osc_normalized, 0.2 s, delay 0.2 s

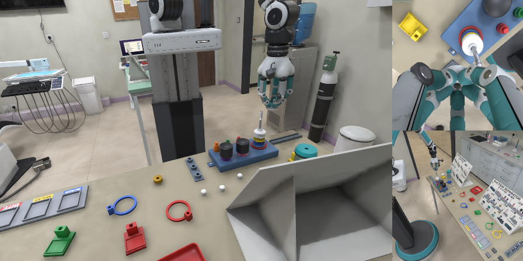R 460 315 1058, 0 1 -100, -100 -4 0, 11, tips 0 -14 145, 13 -4 145, 7 11 145, -8 11 145, -13 -4 145. Base. Camera 1064 8 1319, -87 7 -48, 12 99 -7

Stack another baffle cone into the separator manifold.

[-0.002, -0.022, -0.050, -0.002, 0.001, -0.018, 1.00, 0.000, 0.000, 0.000, 0.000, 0.000, 0.000, 0.005, 0.001, 0.006, 0.000, 0.000, 0.000, 0.000, 0.000, 0.000, 0.000, 0.000, 0.000]
